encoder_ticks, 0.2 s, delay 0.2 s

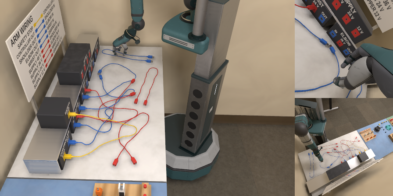R joints -29 48 134 -41 -14, 417 208 915, 10 -11 -99, 76 65 0, 17, tips 15 24 124, 15 69 126, 7 44 75. Torso joints 797. Base. Camera -539 1282 1814, 43 -62 -66, -82 -58 1
1715,2597,3578,1585,1889,17,15,24,124,15,69,126,7,44,75,797,0,0,2048

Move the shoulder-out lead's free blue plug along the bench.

1645,2627,3480,1654,1886,17,15,24,125,16,69,126,6,44,75,797,0,0,2048
